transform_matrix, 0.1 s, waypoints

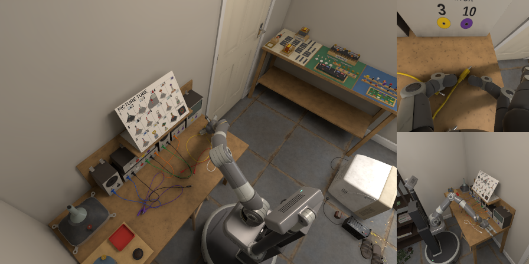R 694 -358 10, 59 -20 -78, -17 -98 12, 22, tips 0 -24 158, 30 125 157, 0 21 160, -30 125 157. Camera 117 593 1460, 33 -49 -81, -77 -63 7
matrix: 0.789 -0.169 0.591 0.694 -0.062 -0.978 -0.197 -0.358 0.611 0.118 -0.783 0.010; gripper: 0.022; thumb: 0.000 -0.024 0.158; index: 0.030 0.125 0.157; middle: 0.000 0.021 0.160; ring: -0.030 0.125 0.157

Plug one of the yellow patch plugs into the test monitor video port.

matrix: 0.789 -0.168 0.591 0.695 -0.061 -0.978 -0.197 -0.358 0.611 0.119 -0.782 0.007; gripper: 0.023; thumb: 0.000 -0.025 0.158; ring: -0.030 0.125 0.156
